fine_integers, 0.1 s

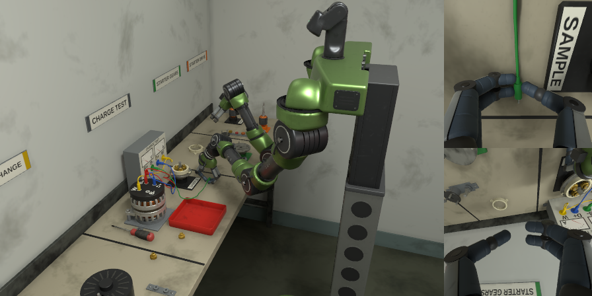R 581 -390 257, 56 -5 -82, 11 99 1, 21, tips 0 -19 129, 12 19 131, -12 18 130. L 561 -218 1, 1 0 -100, 100 -9 1, 7, tips 0 13 129, 12 -11 131, -12 -11 132. Base. Camera -63 1236 964, 32 -84 -44, -94 -35 -2
58121,-39047,25740,1372,25370,-332,2094,0,-1940,12945,1152,1900,13086,-1152,1828,13037,56131,-21816,53,23103,21181,59,744,0,1338,12937,1151,-1102,13137,-1151,-1130,13162,0,0,0

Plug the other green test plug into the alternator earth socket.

58157,-39056,25717,1372,25373,-329,2079,0,-1934,12951,1152,1957,13083,-1152,1818,13045,55975,-21733,-346,23161,21224,21,0,0,491,12478,1152,-464,12729,-1151,-438,12754,-6,-12,-3
